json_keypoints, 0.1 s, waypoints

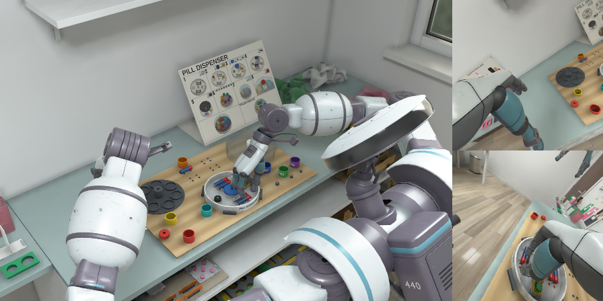R 622 -69 51, -1 1 -100, 1 100 1, 12, tips 21 36 154, 23 81 156, 9 55 93. L 613 383 288, 0 0 -100, -100 0 0, 119, tips 22 14 152, 30 -130 154, 6 -130 154. Base. Camera -297 808 1147, 61 -52 -59, -65 -76 0
{"right": {"points": [622.6, -70.9, 171.1, 621.5, -85.3, 50.9, 621.9, -53.5, 51.3], "thumb": [21.2, 35.8, 153.6], "index": [22.9, 81.0, 155.5], "middle": [8.6, 54.8, 93.2]}, "left": {"points": [613.0, 383.2, 408.0, 543.5, 383.2, 288.1, 682.5, 383.3, 287.9], "thumb": [21.5, 13.6, 151.9], "index": [29.9, -129.6, 153.6], "middle": [5.8, -130.1, 154.5]}, "base": [0.0, 0.0, 0.000]}

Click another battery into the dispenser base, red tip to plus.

{"right": {"points": [622.8, -68.6, 169.3, 622.3, -85.9, 49.4, 622.8, -52.7, 49.2], "thumb": [21.5, 35.3, 153.3], "index": [22.0, 83.8, 156.1], "middle": [8.5, 54.7, 93.4]}, "left": {"points": [613.9, 382.8, 407.9, 544.3, 382.7, 288.0, 683.3, 382.8, 287.9]}, "base": [0.4, -0.2, -0.001]}
